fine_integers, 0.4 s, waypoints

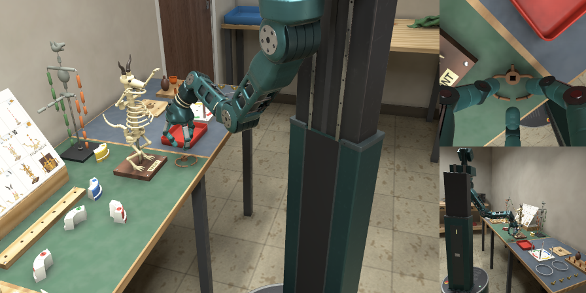R 39 -517 849, 0 0 -100, -70 72 0, 36, tips 0 -27 152, 23 13 152, -23 13 152. Base. Camera 762 598 1592, -54 -68 -50, -76 64 -4
3877,-51669,84949,11857,-29087,27,3633,0,-2674,15246,2273,1312,15243,-2286,1320,15196,0,0,0

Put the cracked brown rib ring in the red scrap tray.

3853,-51779,79629,11966,-29021,-97,3669,0,-2678,15193,2330,1356,15197,-2284,1388,15207,3,0,-2
